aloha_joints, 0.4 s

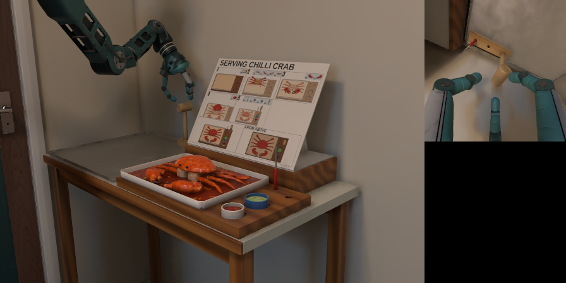R joints -34 37 78 -45 -110 -77, 567 222 202, 31 9 -95, -17 98 3, 58, tips 0 -37 152, 32 19 152, -32 19 152. Torso joints 811. Base. Camera -120 -1235 434, 47 85 -25, 87 -49 -2
[-0.593, 0.649, 1.358, -0.785, -1.918, -1.343, 0.39, 0.000, -0.037, 0.152, 0.032, 0.019, 0.152, -0.032, 0.019, 0.152, 0.811, 0.000, 0.000, 0.000]

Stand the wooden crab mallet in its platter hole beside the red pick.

[-0.614, 0.764, 1.149, -0.765, -1.923, -1.397, 0.39, 0.000, -0.037, 0.152, 0.032, 0.019, 0.152, -0.032, 0.019, 0.152, 0.811, 0.000, 0.000, 0.000]
